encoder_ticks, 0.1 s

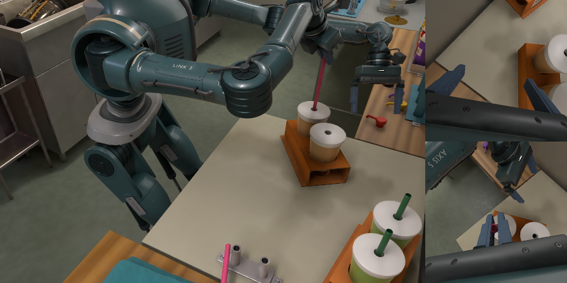R joints 93 15 -78 94 -104 72 32, 501 88 1079, 37 44 -82, 76 -65 0, 8. L joints 73 15 -54 40 -94 78 -60, 660 102 936, 13 -56 -82, -97 -23 1, 110. Torso joints 387. Base. Camera 446 -857 1531, -21 75 -63, 96 27 0
3106,2213,1162,3119,863,2870,2407,8,2877,2220,1439,2505,974,2939,1363,110,387,0,0,2048

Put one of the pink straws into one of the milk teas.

3072,2219,1138,3132,828,2843,2416,8,2878,2218,1439,2499,974,2939,1359,110,387,0,0,2048
